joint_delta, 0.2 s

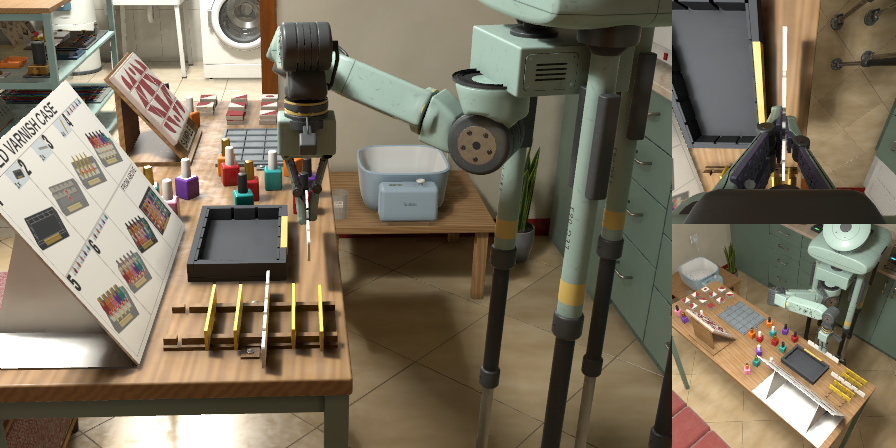R joints 40 105 -66 119 -65 102 5, 573 148 85, 0 0 -100, -99 17 0, 3. Torso joints 573. Base. Camera 790 1277 562, -21 -89 -40, -97 22 1

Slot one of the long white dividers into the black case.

R513542506433527514437497 B500500500
